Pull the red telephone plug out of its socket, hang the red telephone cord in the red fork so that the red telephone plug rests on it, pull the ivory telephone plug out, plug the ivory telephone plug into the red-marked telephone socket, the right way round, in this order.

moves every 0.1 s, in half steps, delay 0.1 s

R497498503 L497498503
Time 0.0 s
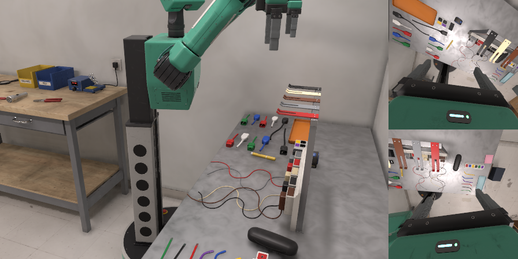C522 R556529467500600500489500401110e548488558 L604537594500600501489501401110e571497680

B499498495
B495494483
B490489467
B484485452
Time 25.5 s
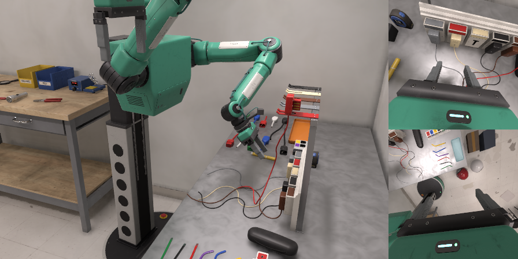C522 R468529435500600500451500413110e496488522 L576647546560577477463500407056e591556622

hold
hold
hold
hold
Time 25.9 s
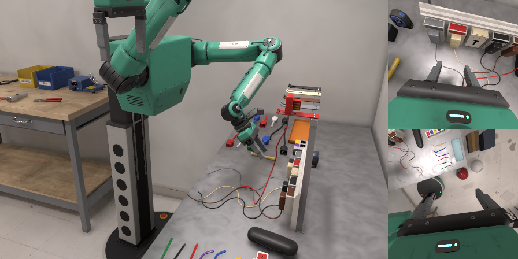C522 R468529435500600500451500413110e496488522 L576647546560577477463500407056e591556622

done
